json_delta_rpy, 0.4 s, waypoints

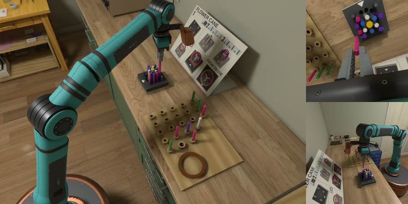R 672 420 204, 0 0 -100, 0 100 0, 11. Camera 444 -363 861, 15 62 -77, 97 -24 0

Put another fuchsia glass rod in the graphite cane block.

{"arm": {"position": {"x": 9.9, "y": 38.0, "z": -1.8}, "rotation": {"roll": 0.3, "pitch": 0.1, "yaw": 0.0}, "grip": 0.00}}
